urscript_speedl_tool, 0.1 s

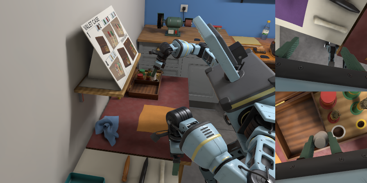R 125 709 1405, -32 94 11, 31 -1 95, 34. L 153 688 610, 1 100 -1, 6 1 100, 110. Base. Camera 818, 1 52 85, 100 -2 0

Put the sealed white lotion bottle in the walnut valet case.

speedl(in_tool([-0.017, 0.162, 0.045, -0.05, 0.00, 0.04]), a=5) # right
rq_move(199) # right
speedl(in_tool([0.000, 0.000, 0.000, 0.00, 0.00, 0.00]), a=5) # left
rq_move(0) # left
set_base([0.000, 0.000, 0.00])
